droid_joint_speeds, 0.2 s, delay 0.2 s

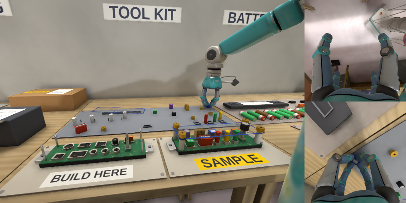R joints 57 102 -84 83 110 -63 -72, 347 -658 874, 1 0 -100, 48 88 1, 14, tips 0 -13 122, 11 0 121, 0 14 122, -12 0 121. L joints 88 103 -53 119 -59 108 -46, 311 398 1148, 0 0 -100, 0 -100 0, 126, tips 0 73 123, 73 0 123, 0 -73 123, -73 0 123. Torso joints 420. Base. Head -46 17. Camera 142 -67 1058, 67 -69 -29, -72 -70 0

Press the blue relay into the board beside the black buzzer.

[0.20, 0.15, 0.19, 0.51, -0.23, -0.28, 0.61, 1.00, 0.000, 0.000, 0.000, 0.000, 0.000, 0.000, 0.000, 0.000, 0.000, 0.000, 0.000, 0.000, 0.00, 0.00, 0.00, 0.00, 0.00, 0.00, 0.00, 0.00, 0.000, 0.000, 0.000, 0.000, 0.000, 0.000, 0.000, 0.000, 0.000, 0.000, 0.000, 0.000, 0.000, 0.000, 0.000, 0.00, 0.00, 0.00]
